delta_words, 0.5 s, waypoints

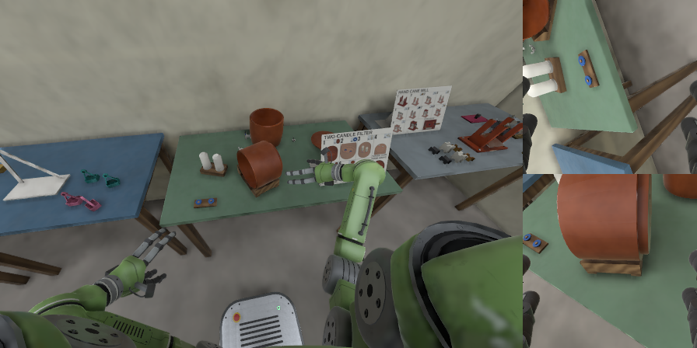R 163 549 476, -65 56 52, 72 21 66, 126, tips 18 -74 147, 18 74 147, -18 74 147, -18 -74 147. L -316 592 161, 22 71 67, -27 70 -66, 126, tips 18 74 147, 18 -74 147, -18 -74 147, -18 74 147. Base. Head -10 50. Camera 802, 0 77 64, 100 0 0

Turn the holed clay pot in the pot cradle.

R right 0 tipaway 0 L right 1 tipaway 13 cw 41 tipleft 38
